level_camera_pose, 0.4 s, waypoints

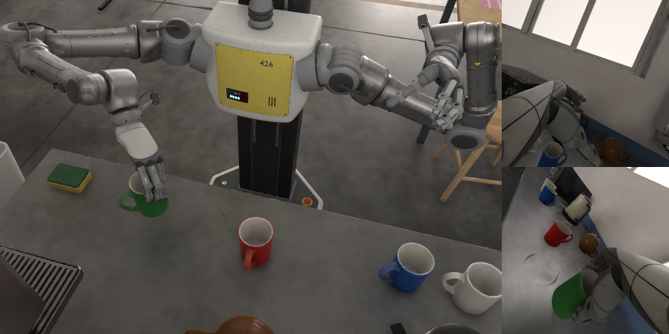R -234 755 599, -6 96 -26, 58 -18 -80, 75, tips 11 7 134, 25 101 138, 7 96 136, -11 98 131. L 317 539 619, -76 37 -54, -43 35 83, 104, tips 9 10 133, 25 -112 135, 7 -113 135, -11 -113 131. Camera 893, 0 76 65, 100 0 0
R442689400494596474558482420075t500500500i500500500m500500500r500500500 L579635405424537446457535583104t500500500i500500500m500500500r500500500

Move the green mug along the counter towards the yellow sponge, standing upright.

R439702401493596474558483420060t500534495i500492501m500486498
